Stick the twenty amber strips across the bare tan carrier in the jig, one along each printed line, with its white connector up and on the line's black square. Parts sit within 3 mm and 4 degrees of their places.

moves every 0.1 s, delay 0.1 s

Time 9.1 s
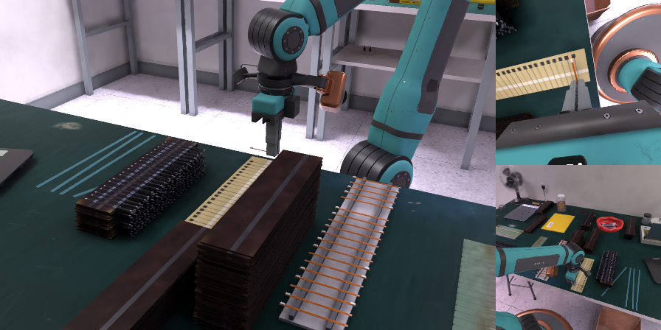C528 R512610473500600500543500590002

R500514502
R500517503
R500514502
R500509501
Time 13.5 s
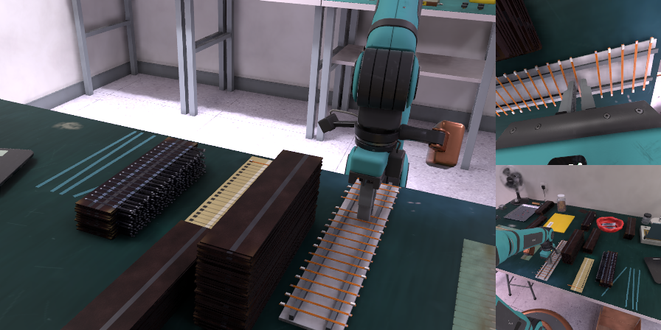C528 R548615425500600500543500590010

hold
hold
R500499501500500500490
hold
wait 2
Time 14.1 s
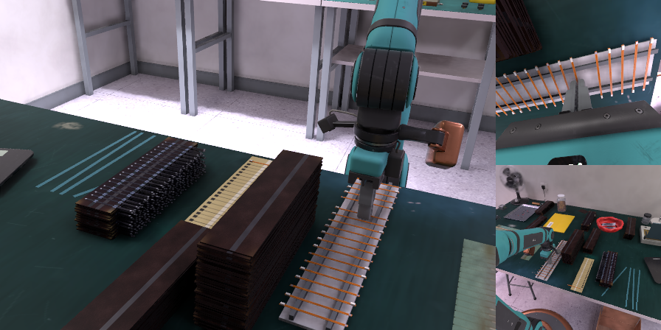C528 R548615425500600500543500590002

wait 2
R500495501
R500491501
R498486504
R495483509
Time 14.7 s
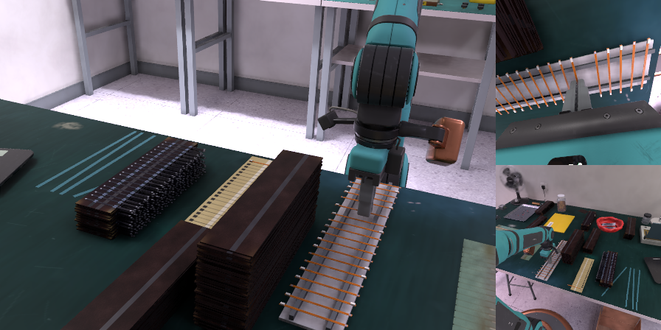C528 R548612426500600500543500590002

R491481516
R487481521
R481484527
R477487531
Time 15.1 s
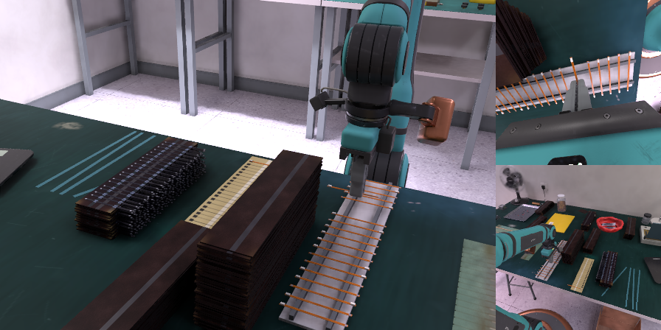C528 R543606433500600500542500591002

R473492536
R470496538
R467501540
R466505541
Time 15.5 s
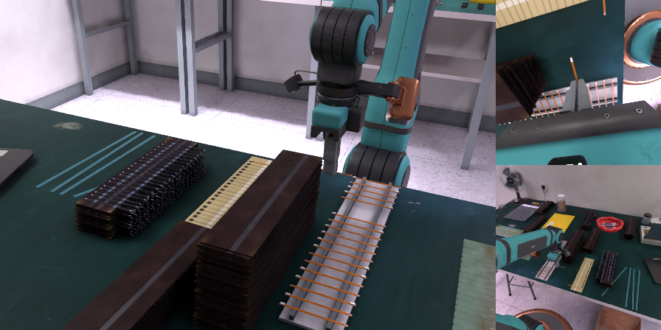C528 R532604446501600499542500591002

R465509541
R466512539
R468514536
R470515533
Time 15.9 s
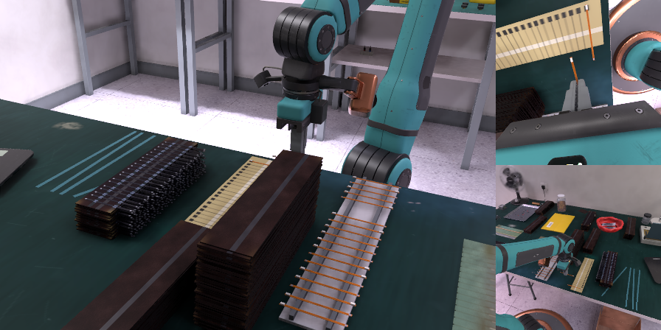C528 R520608461501600499542501591002

R474516529
R479516523
R486514515
R492512509
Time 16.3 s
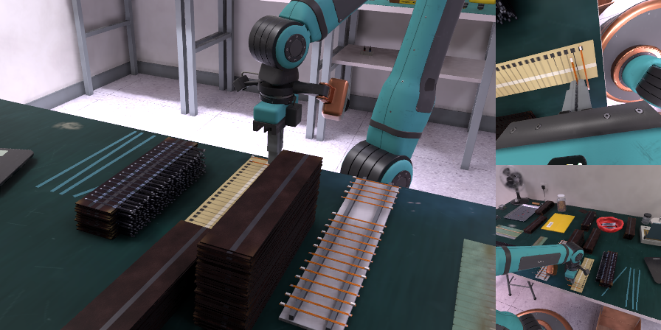C528 R512614470500600500543500591002

R497509504
R499506502
hold
hold
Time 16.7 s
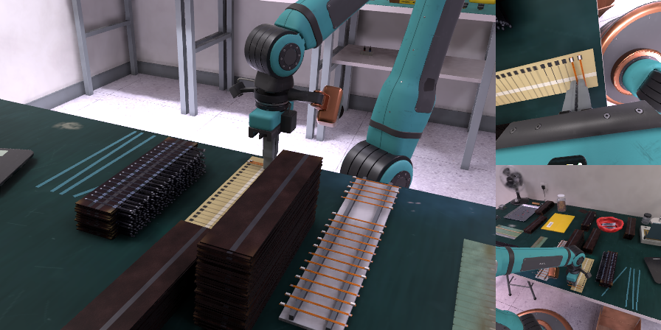C528 R511617470500600500543500590002

hold
R501499500500500500510
R501499500500500500508
hold
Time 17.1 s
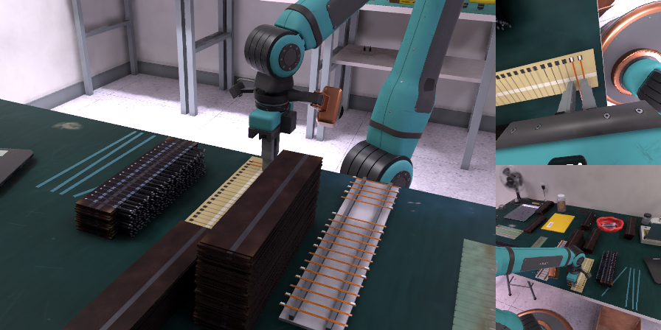C528 R511617470500600500543500590010

R500499501
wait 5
R500495501
R501491500
R506486495
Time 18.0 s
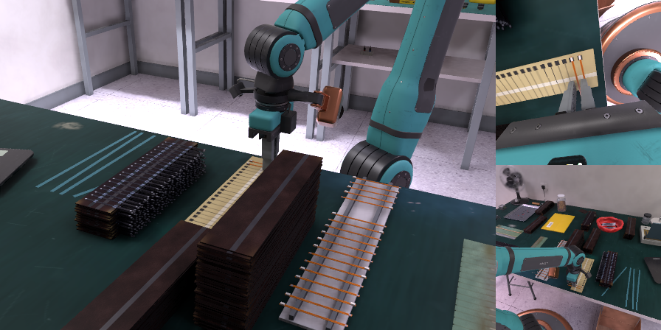C528 R511616470500600500543500590010

R512484489
R520482480
R527481472
R533481464
